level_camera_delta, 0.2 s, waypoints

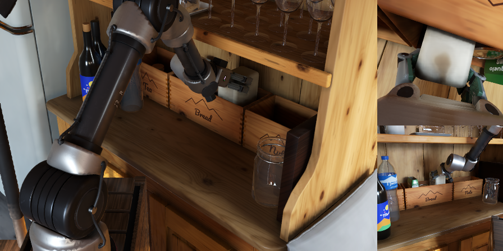R 152 689 1434, 62 48 62, -70 0 71, 80. Camera 868, 0 51 86, 100 0 0

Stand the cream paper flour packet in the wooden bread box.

R499511498499500499486
